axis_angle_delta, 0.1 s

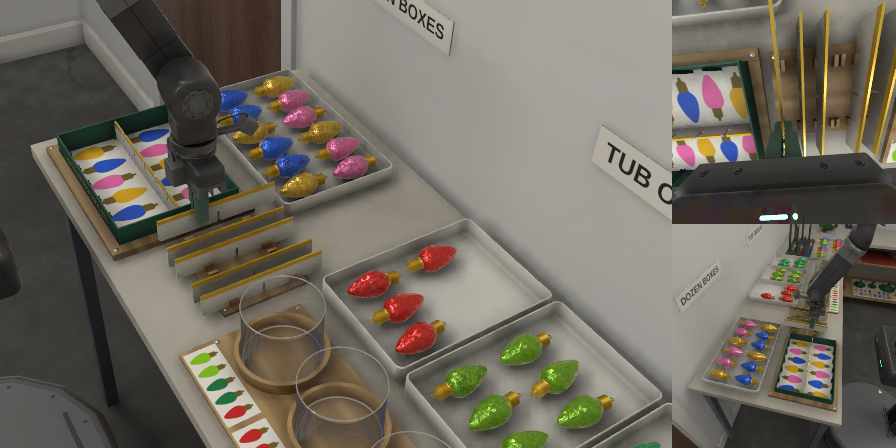R 457 -110 827, 0 0 -100, 0 -100 0, 2. Base. Camera 54 -1092 1722, 42 63 -66, 85 -53 4

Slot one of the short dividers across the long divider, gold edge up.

position: -0.3 2.1 2.8; rotation: 0.05 1.00 -0.03 0.4; gripper: 0.0
base: 0.0 0.0 0.0
